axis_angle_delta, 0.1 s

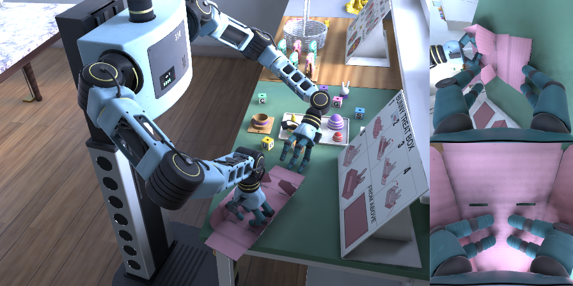R 356 -88 732, 1 -1 -100, -97 24 -1, 17, tips 19 -17 107, 19 16 106, -19 16 106, -19 -16 106. L 419 134 786, -19 -81 -56, 14 54 -83, 66, tips 18 41 131, 19 -41 131, -19 -41 131, -19 43 130. Base. Camera 647 -873 1648, -35 72 -60, 92 39 -7

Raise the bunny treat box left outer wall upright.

right position: -0.2 0.0 -1.0; rotation: 0.52 0.85 0.05 0.8; gripper: 2.1; thumb: 0.0 -0.2 0.2; index: 0.0 0.2 0.2; middle: 0.0 0.3 0.3; ring: 0.0 -0.2 0.2
left position: -0.1 -0.5 0.1; rotation: -0.79 0.47 -0.38 0.6; gripper: 6.6; thumb: 0.0 0.0 0.0; index: 0.0 0.0 0.0; middle: 0.0 0.0 0.0; ring: 0.0 -0.2 0.1
base: 0.0 0.0 0.0
